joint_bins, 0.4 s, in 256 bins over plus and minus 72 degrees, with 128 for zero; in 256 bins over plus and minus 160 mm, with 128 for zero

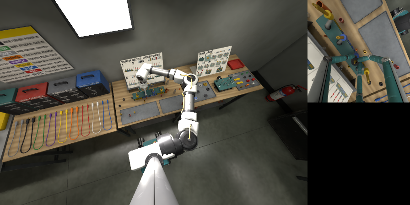R joints 93 33 -97 85 -88 85 116, 554 -91 157, 1 -1 -100, -44 90 -2, 13, tips 0 -21 199, 4 1 187, -10 9 198. Torso joints 401. Base. Camera 33 -24 1083, 39 -12 -91, -30 -95 0

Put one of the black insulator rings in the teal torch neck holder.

130 129 129 128 130 130 128 0 128 128 128 128 128 128 128 128 128 128 128 128 128
